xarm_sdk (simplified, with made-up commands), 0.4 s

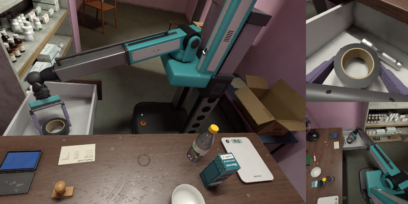R 750 385 52, -35 61 -71, 87 50 0, 114. Camera 471 927 796, -24 -70 -67, -97 15 19
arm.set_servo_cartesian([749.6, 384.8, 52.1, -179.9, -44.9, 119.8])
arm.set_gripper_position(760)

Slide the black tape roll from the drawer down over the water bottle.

arm.set_servo_cartesian([712.0, 386.9, 122.6, -180.0, -45.1, 124.1])
arm.set_gripper_position(693)
